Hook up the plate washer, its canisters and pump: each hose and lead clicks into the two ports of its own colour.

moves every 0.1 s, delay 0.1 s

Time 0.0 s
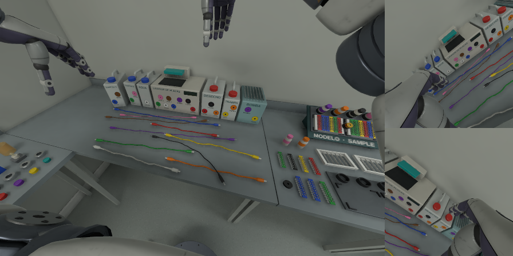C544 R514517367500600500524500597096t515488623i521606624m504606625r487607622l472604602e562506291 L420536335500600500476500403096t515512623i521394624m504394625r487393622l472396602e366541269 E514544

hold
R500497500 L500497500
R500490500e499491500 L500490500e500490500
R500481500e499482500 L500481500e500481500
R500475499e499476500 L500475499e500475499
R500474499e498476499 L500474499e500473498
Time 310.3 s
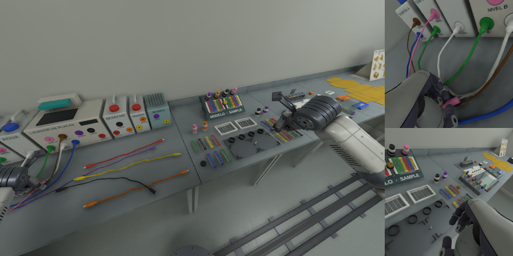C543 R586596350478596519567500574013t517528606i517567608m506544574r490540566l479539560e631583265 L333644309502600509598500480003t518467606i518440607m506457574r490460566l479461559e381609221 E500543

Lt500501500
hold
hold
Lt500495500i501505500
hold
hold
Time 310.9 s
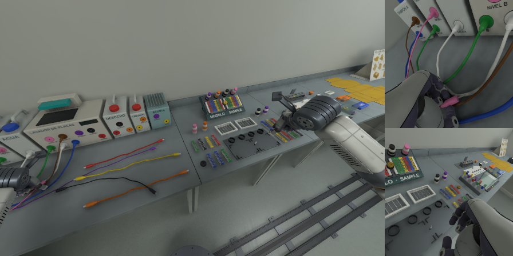C543 R586596350478596519567500574013t517528606i517567608m506544574r490540566l479539560e631583265 L333645309502600510598500480003t518466606i518440608m506457574r490460567l479461560e381609220 E500543

Lt500497498i500505498m500500499r500500499
Lt502484490i503516490m500500497r500500497l500500498
Lt504474480i506525480
Lt505471477i507527477m500500497r500500497l500500497
Lm500500497r500500497
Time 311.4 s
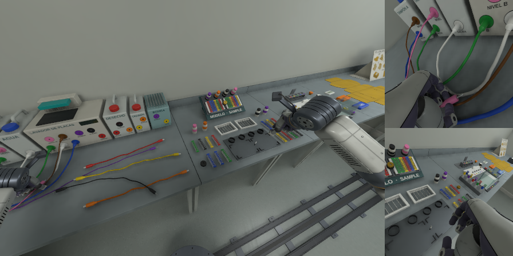C543 R586596350478596519567500574013t517527606i517567608m506544574r490540566l479539560e631583265 L333645309502600510598500480000t518463605i519442607m506457572r490460564l479461558e381609220 E500543

L500501500t504472479m500500497r500500497l501500497
L500502500i507528477m500500497r500500497
Lm500500497r500500497l501499498
Lm500500497l500500498
L500497500m500500497r500499497l500500498
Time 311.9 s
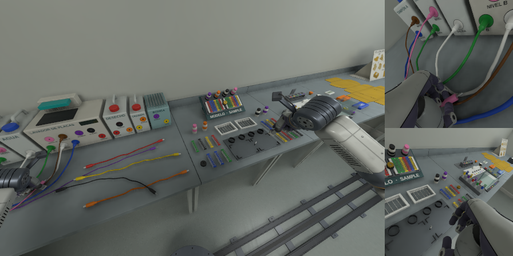C543 R586596350478596519567500574013t517527606i517567608m506544574r490540566l479539560e631583265 L333645309502600510598500480000t518461605i518441607m506457567r490460560l479460554e381609220 E500543

L500490501500498499500
L499481502501495499500m500499498l500499498
L500473503502492498500
L500468506502489496500m500499498r499499499
L500464511503486495500e489490524
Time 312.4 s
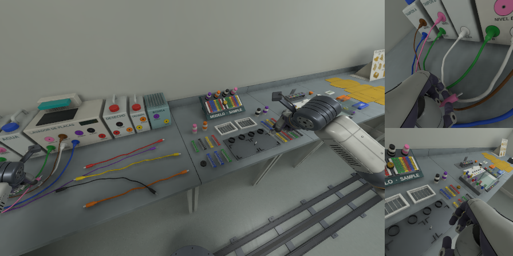C543 R586596350478596519567500574013t517527606i517567608m506544574r490540566l479539560e631583265 L333637310503599512599498488000t518461605i518441607m506456564r490459557l479459552e380608223 E500543

L499465519504483495500m500499499l500499499
L499468526505481495500r500499499
L499477531505481495500
L498484536505482495500
L496493536505484496500
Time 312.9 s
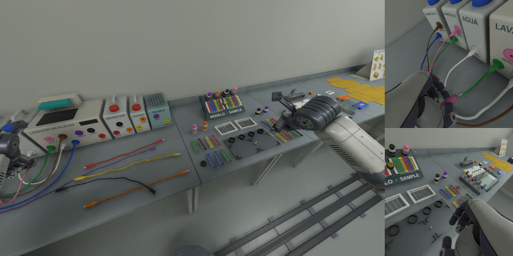C543 R586596350478596519567500574013t517527606i517567608m506544574r490540566l479539560e631583265 L333622322507598521598489518000t518461605i518441607m506455563r490458556l478458551e376603239 E500543

L494499533505486497500
L494504527504489498500
L495505519502493498500
L497505511501496499500
hold
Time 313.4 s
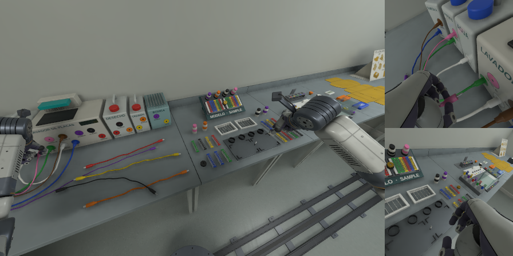C543 R586596350478596519567500574013t517528606i517567608m506544574r490540566l479539560e631583265 L330622336507596528592483536000t518461605i518441607m506455563r490458556l478458551e377601257 E500543

L500501501
hold
hold
L498501505499500499500
L496501511497500499500
L493501520494500498500
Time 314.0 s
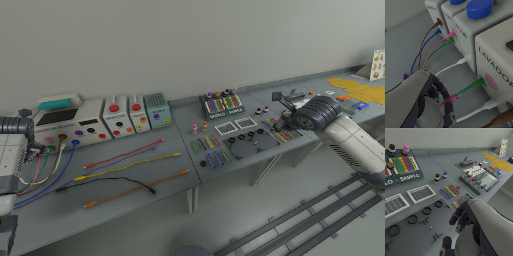C543 R586596350478596519567500574013t517527606i517567608m506544574r490540566l479539560e631583265 L330623337507596528591483537000t518461605i518441607m506455563r490458556l478458551e378600259 E500543

L491501526493500497500
L491501527494500497500
L493501522496500499500
L495499515498500500500
L496498510
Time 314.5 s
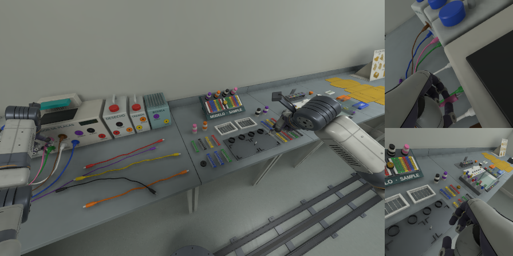C543 R586596350478596519567500574013t517528606i517567608m506544574r490540566l479539560e631583265 L326624348511598519591482538000t518461605i518441607m506455563r490458556l478458551e381592276 E500543

L498499507
L498500505500499500500
L499500503
L499499502500498500500
hold
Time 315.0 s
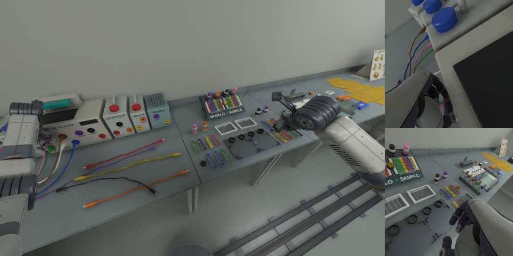C543 R586596350478596519567500574013t517527606i517567608m506544574r490540566l479539560e631583265 L325623351511598518590483539000t517461605i518441607m506455563r490458556l478458551e382589281 E500543

hold
hold
L500500503498500504500
L500501506496499510500
L500501508494498516500
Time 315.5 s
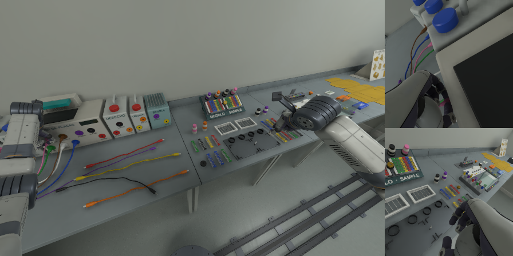C543 R586596350478596519567500574013t517528606i517567608m506544574r490540566l479539560e631583265 L325623352509598517590484541000t517461605i518441607m506455563r490458556l478458551e382588282 E500543

L501501507493497518500
L501501506496496511500
L500501506501496497500
L500500506505497487500
L499500506507498483500
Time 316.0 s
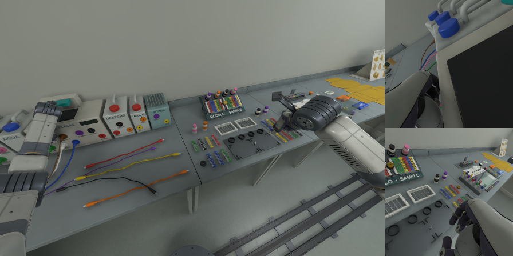C543 R586596350478596519567500574013t517527606i517567608m506544574r490540566l479539560e631583265 L324623353491599510589503546000t516461604i518441607m506455563r490458556l478458551e385589285 E500543

L499500506507499481500
L499500506507500481500
L499500506508501481500
L499500506508501482500
hold
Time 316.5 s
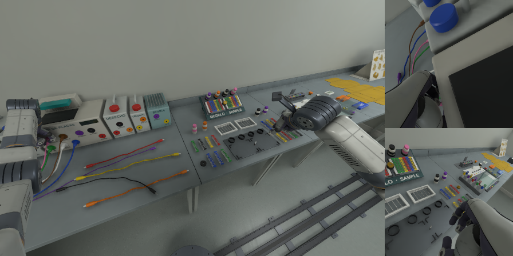C543 R586596350478596519567500574013t517527606i517567608m506544574r490540566l479539560e631583265 L325623354521595522584471547000t515461604i518441607m506455563r490458556l478458551e384581289 E500543

L500501506499500502500t508474478i508530476r500499500
L501501506495500513500
L501501506493501518500
L500502506493501519500
L500502507493500518500
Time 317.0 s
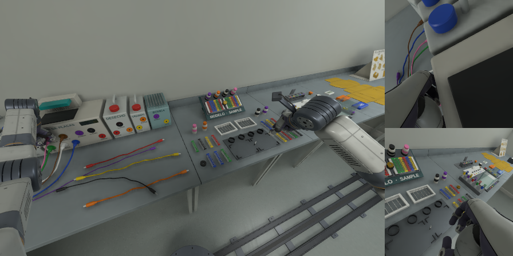C543 R586596350478596519567500574013t517528606i517567608m506544574r490540566l479539560e631583265 L324623355516597520585476547000t516461604i518440607m506455563r490457556l478458551e384582289 E500543

L500502507
L499502507501501498500
L499502507504501491500
L499502506503501493500
hold
